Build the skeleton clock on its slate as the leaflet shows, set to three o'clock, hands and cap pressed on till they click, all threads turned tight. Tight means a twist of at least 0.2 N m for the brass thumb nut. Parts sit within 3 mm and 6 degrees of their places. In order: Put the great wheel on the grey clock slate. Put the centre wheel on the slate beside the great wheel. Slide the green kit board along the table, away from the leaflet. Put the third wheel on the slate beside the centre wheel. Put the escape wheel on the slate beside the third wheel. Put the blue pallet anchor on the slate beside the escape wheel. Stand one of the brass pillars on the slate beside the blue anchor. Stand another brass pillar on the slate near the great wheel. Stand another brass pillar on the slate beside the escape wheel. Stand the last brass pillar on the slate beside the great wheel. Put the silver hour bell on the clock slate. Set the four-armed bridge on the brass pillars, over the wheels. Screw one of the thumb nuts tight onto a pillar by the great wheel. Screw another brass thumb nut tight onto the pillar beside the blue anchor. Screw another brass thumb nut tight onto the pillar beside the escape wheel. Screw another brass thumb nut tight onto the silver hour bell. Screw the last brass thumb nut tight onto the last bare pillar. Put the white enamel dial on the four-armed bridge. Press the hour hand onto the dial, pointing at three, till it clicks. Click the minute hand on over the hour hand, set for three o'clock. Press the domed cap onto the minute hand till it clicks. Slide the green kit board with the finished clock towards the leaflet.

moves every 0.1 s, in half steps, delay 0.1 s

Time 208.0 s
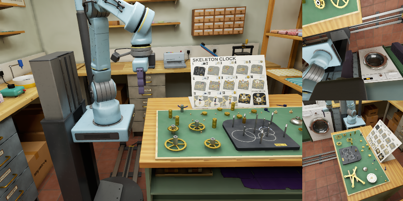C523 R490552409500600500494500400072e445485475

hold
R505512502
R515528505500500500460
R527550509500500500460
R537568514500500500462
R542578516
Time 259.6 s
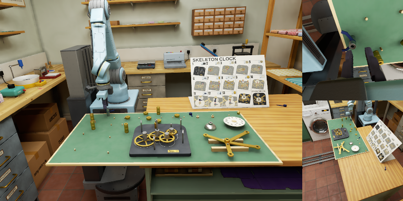C523 R436605493500600500497500400024e434487537

hold
hold
hold
hold
hold
R503506497500498500500
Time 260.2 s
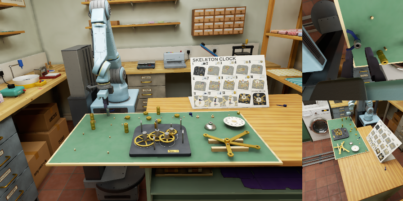C523 R436605494500600500497500400024e434487540

R505510496
R503514497500498500500
R502514499
R500518500
R500522500
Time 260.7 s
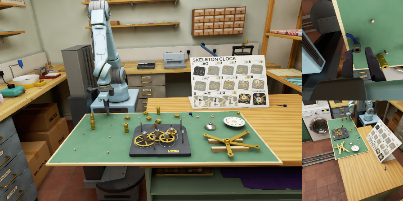C523 R437609493500600500498500400024e434488537

R499518498
R501508497
R499502498
hold
R500500500
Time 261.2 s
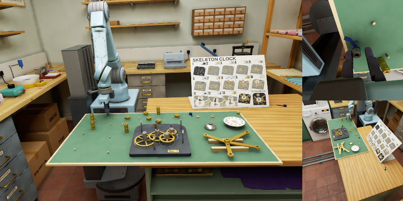C523 R437612493500600500498500400024e434490533

R501500502500500500476
hold
R500500500
hold
hold
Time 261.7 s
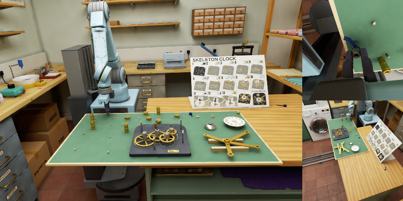C523 R437612493500600500498500400015e434490533

hold
hold
hold
R500480500
R501458497500502500500
R507450495500510500500
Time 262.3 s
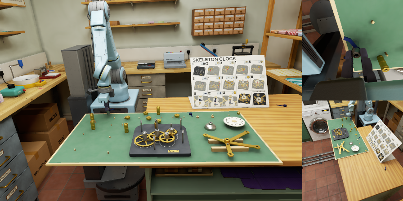C523 R437609493500600500498500400014e434489535

R513452489500522500500
R528452477500540500500
R542452465500558500500
R560464454500568500500
R569476446500574500500
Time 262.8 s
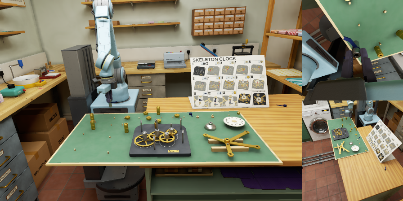C523 R445595487500600500463500407014e438486544

R575488439500578500500
R577496439500578500500
R580500440500580500500
R579500438500582500500
R581500437500584500500e547528448
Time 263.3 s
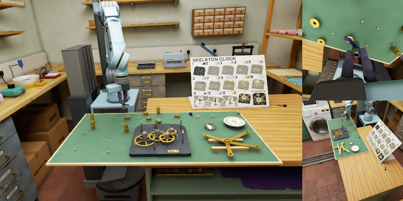C523 R466593471500600500410500456014e447490533

R583500437501584502500e550532451
R581500437500584500500
R581500437498582501500
R578500436498582501500
R580502435500582500500
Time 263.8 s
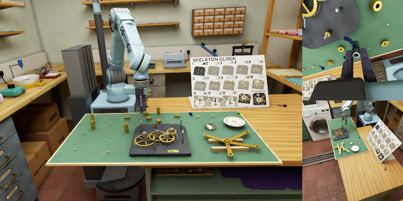C523 R489593454500600500406500533014e462499521

R580502435500582500500
R581502437500582500500
R574502442498576501500
R566506447498568501500
R551510459499554498500
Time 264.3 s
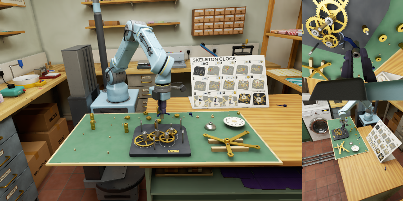C523 R510593438499600500453499589014e481514510

R534512472499538498500
R514508486498520501500
R505504496
hold
hold
hold
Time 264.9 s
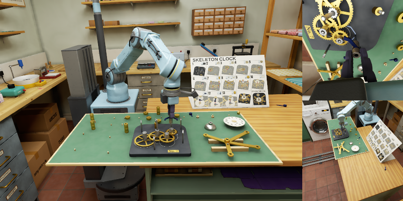C523 R517595433499600500476500597014e488524506

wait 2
R503500501
R503502501500498500500
R503504501
R500506500
R500508500
R500510500
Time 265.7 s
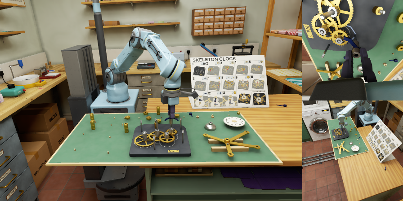C523 R517596433500600500475500597014e488524506

R500512500
R498512501
R498512501
R500512500
R500512500
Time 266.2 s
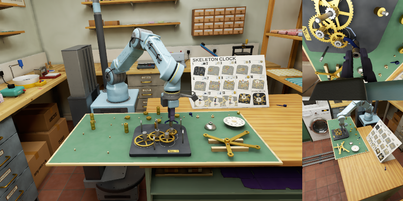C523 R517599433500600500475500597014e488525506

R500510500
R500510500
R501512502
R501512502
R500510500
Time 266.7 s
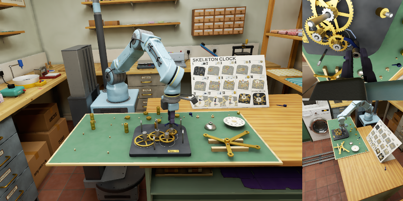C523 R517603433499600500475500597014e489526505

R500510500
R500510500
R500510500
R500512500e493502494
R500510500e493500494
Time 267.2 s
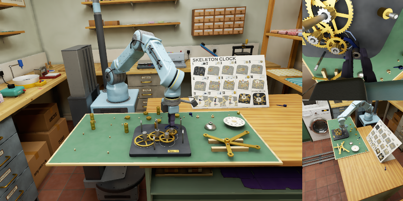C523 R517606433499600500475500597014e490527505

R500506500e499500496
Re500502500
hold
hold
R500500500500500500510
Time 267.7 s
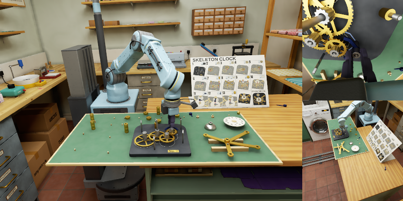C523 R517607433499600500475500597014e489527504

R500500500500500500507
hold
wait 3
R499498498
R501490497
R501472497
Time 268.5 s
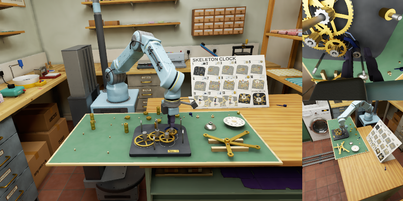C523 R517607433499600500475500597021e489527504

R494456502500500500506
R465456515500496500500
R432464530500492500500
R410480540499490498500
R406494544502488499500
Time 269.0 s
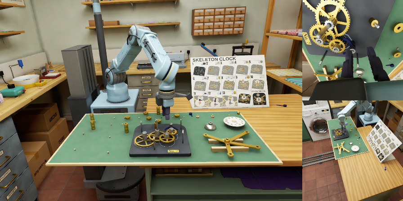C523 R510598436500600500472500596027e484519508

R403504543502488499500
R403506543500488500500
R402506546501488502500
R404506545501488502500
R405506542500488500500
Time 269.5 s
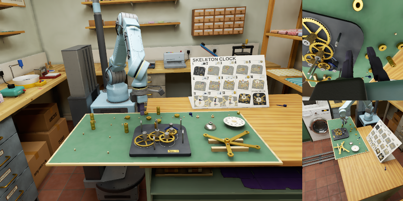C523 R483598448500600500462500592027e470505516

R401506544500488500500
R402506546500488500500
R404506545502488499500
R405506542503490501500e446480516
R405506542501490502500
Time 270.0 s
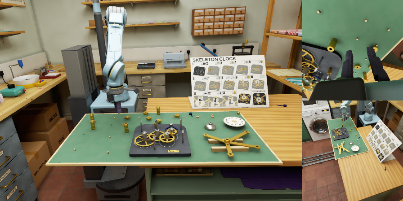C523 R456600459501600500451501587027e455497522

R404506545500488500500
R404508545500488500500
R412510540500490500500
R423510533500490500500
R443512526500492500500
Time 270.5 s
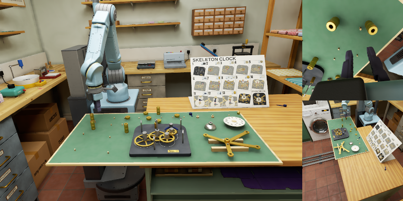C523 R429602471501600500442500582027e442493526

R463516516501496502500
R483512506501498502500
hold
hold
hold
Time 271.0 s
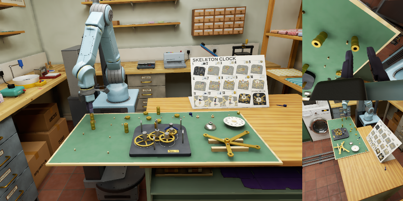C523 R420605474500600500439500579027e438493526

R507502497
R511504496
R509506496
R504506499
R500506500
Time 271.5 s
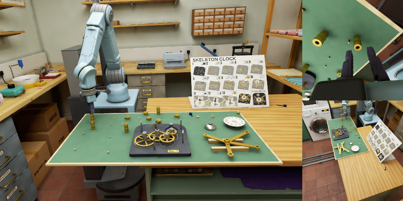C523 R422606474500600500439500579027e439493525

R500508500
R500518500
R500526500
R498522501
R499510503
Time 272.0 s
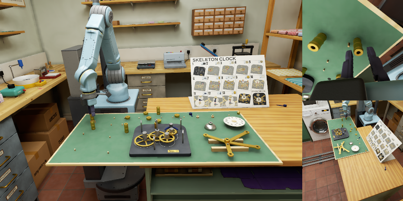C523 R422610474500600500439500579027e438495522

R499504503
hold
hold
R500500500500500500472
hold
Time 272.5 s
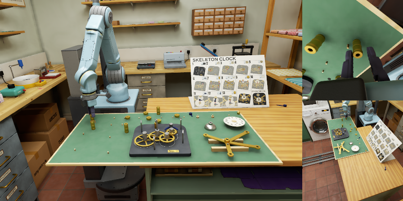C523 R422611474500600500439500579027e438496521

hold
hold
hold
hold
hold
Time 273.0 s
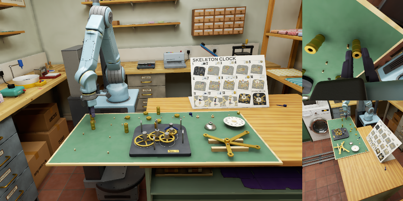C523 R422611474500600500439500579017e438496521

hold
R500476500
R506452498
R525436493500496500500
R551436481500492500500
R576450474500490500500
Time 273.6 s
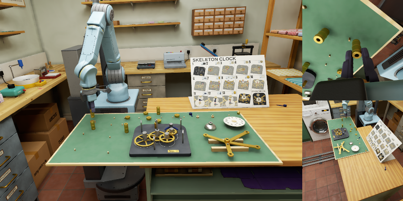C523 R424603473500600500438500578017e440492527

R592470467500488500500
R600484464500488500500
R602488465500488500500e531508486
R601490466500488500500
R600490464499488498500
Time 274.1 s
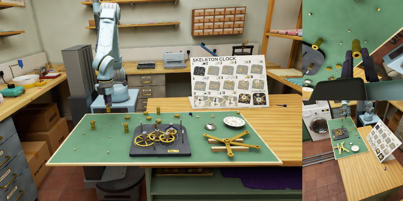C523 R449594465500600500430500571017e449492529

R604492463499488498500
R602490465500488500500
R601490466500488500500
R600490464500488500500
R600490464500488500500
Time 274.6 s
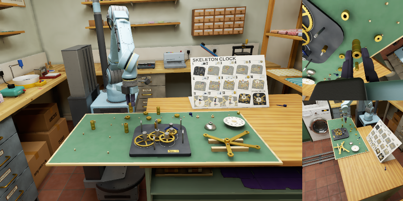C523 R477591456500600500422500563017e460497523

R604490465499488498500
R602490465499488498500
R600490464500488500500
R600492464500488500500e544546464
R600494464499488498500
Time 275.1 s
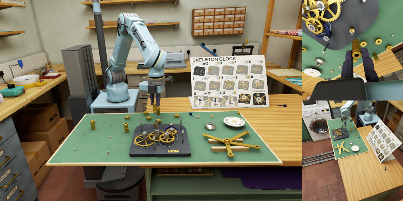C523 R505588447500600501415499553017e474507515

R592498467497488499500
R584504473498490501500
R555514481500492500500
R527522488
R509516495499498498500
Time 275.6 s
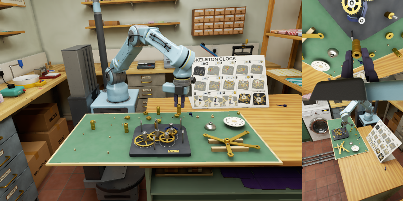C523 R529589440499600500410499544017e486521507

hold
hold
hold
R500500500
R500502500
R500504500
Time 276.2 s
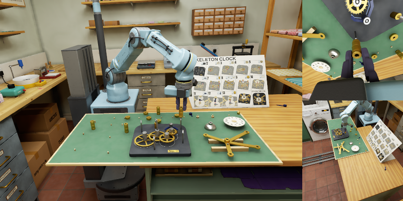C523 R530591439500600500410500544017e487522506

R500508500
R500510500
R500512500
R498512501
R498512501
